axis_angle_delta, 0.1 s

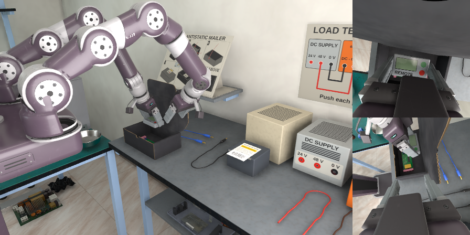R 530 -114 184, -2 63 -78, 100 -1 -4, 68. L 551 56 113, 38 1 -92, -1 -100 -1, 89. Base. Camera -114 -851 579, 61 69 -38, 74 -68 -5

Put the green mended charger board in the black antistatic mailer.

right position: 3.3 -3.6 1.3; rotation: 0.83 -0.54 -0.10 4.8
left position: 0.1 -0.2 0.2; rotation: -0.89 -0.24 -0.39 0.3; gripper: 8.0
base: 0.0 0.0 0.0
